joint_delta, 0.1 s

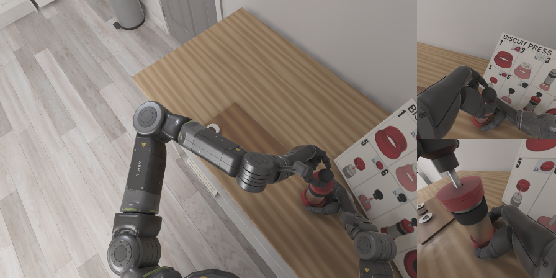R joints 72 14 -63 74 -90 48 -151, 554 126 880, -39 66 -64, 86 51 0, 68, tips 16 5 124, 24 86 126, 6 90 126, -10 43 56, -22 41 52. L joints 115 53 -91 122 55 -69 127, 548 133 1057, 41 -59 -70, -83 -56 -1, 25, tips 16 -19 124, 15 -74 125, 7 -45 64, -10 -43 57, -22 -41 51. Torso joints 207. Base. Camera 224 -10 1804, 16 47 -87, 84 -52 -13

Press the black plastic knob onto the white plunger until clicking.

R506505505499508508495528t499484499i499516500m500516500r500498507l500499504 L507509506501516502485521t499516500i500483500m500500505r500502506l501502506
